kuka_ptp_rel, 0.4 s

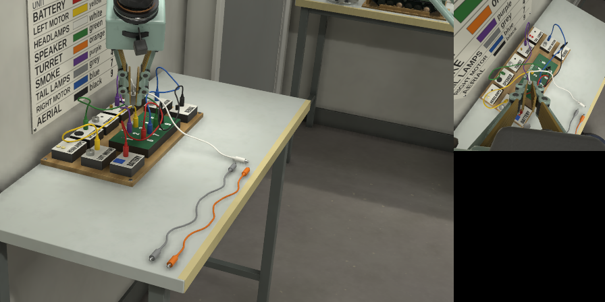R joints 8 46 79 -26 45 73, 988 -246 927, 17 -34 -92, -90 -44 0, 10. Torso joints 25. Camera 310 1178 1577, 27 -86 -44, -94 -34 8

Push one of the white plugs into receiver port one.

PTP_REL {A1 -1.90, A2 4.15, A3 -4.41, A4 -0.71, A5 4.68, A6 10.53}
GRIP(0.0)
